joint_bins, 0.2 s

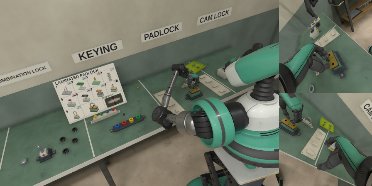R joints 94 72 -71 129 71 -77 47, 463 -202 1021, 0 -1 -100, 98 19 0, 82, tips 15 -2 124, 24 95 125, 7 95 125, -10 40 66, -22 39 59. L joints 60 26 -41 92 76 -83 -32, 528 32 934, 1 -5 -100, -20 98 -5, 18, tips 15 -30 124, 24 -63 125, 6 -63 125, -10 -41 65, -22 -40 59. Torso joints 227. Camera -357 510 1701, 78 -9 -62, -22 -97 -13

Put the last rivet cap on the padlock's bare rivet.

128 128 128 128 128 128 128 218 128 128 128 128 128 128 128 128 128 128 128 128 128 128 128 131 130 131 129 131 123 129 55 128 129 128 128 126 128 128 126 128 128 128 128 128 128 128 128
